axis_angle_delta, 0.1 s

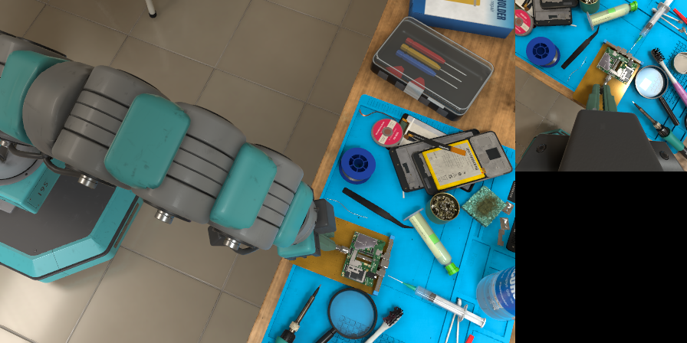R 729 -3 34, 38 20 -90, 46 -89 0, 5. Camera 695 -180 683, -13 33 -93, 92 39 1

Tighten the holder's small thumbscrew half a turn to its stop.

position: 0.1 0.0 -0.4; rotation: -0.01 0.04 -1.00 6.3; gripper: 0.5
